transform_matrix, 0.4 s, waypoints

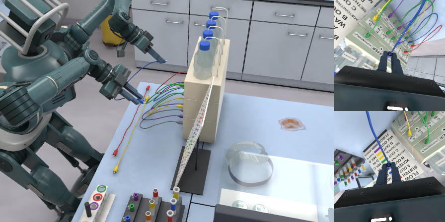R 445 -85 274, 72 10 -69, 23 90 38, 12. L 464 150 292, 68 12 -72, -48 82 -31, 12. Base. Camera 771 -1043 1048, -18 75 -64, 97 23 0
right matrix: -0.654 0.231 0.720 0.445 0.429 0.897 0.102 -0.085 -0.623 0.376 -0.686 0.274; gripper: 0.012
left matrix: -0.558 -0.477 0.679 0.464 -0.555 0.823 0.123 0.150 -0.618 -0.308 -0.724 0.292; gripper: 0.012
base: 0.000 0.000 0.000

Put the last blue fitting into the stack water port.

right matrix: -0.674 0.154 0.723 0.455 0.405 0.895 0.187 0.067 -0.618 0.419 -0.665 0.273; gripper: 0.000
left matrix: -0.622 -0.307 0.721 0.466 -0.488 0.872 -0.049 0.264 -0.613 -0.382 -0.692 0.296; gripper: 0.000
